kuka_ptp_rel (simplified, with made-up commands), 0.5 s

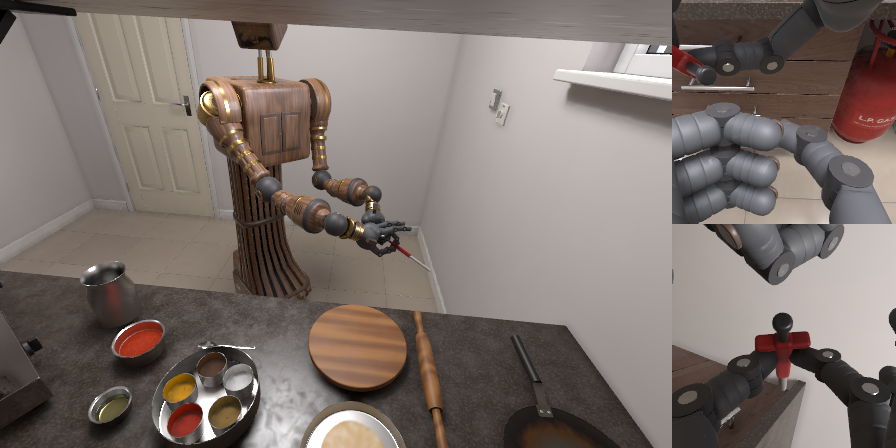R joints 40 -12 54 -131 61 102, 762 66 72, 44 79 -42, 6 44 90, 7, tips 0 -13 144, 23 77 146, 0 11 147, -23 77 145. L joints 14 -7 90 38 -58 34, 683 53 34, 67 -59 -45, -70 -71 -9, 0, tips 0 0 145, 23 -11 108, 0 -11 108, -23 -11 108. Torso joints 731. Camera 1276 -673 660, -64 58 -51, 65 76 5

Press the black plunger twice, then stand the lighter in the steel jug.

R: PTP_REL {A1 0.36, A2 -1.29, A3 -1.30, A4 -0.31, A5 -1.45, A6 1.03}
R: GRIP(0.0)
R: SET_thumb({thumb_x 0.0, thumb_y -13.8, thumb_z 9.3})
R: SET_index({index_x 0.0, index_y -1.9, index_z 0.4})
R: SET_middle({middle_x 0.0, middle_y 18.0, middle_z 16.5})
R: SET_ring({ring_x 0.0, ring_y -1.6, ring_z 1.0})
L: PTP_REL {A1 0.71, A2 -1.20, A3 -1.87, A4 -0.65, A5 0.96, A6 -1.65}
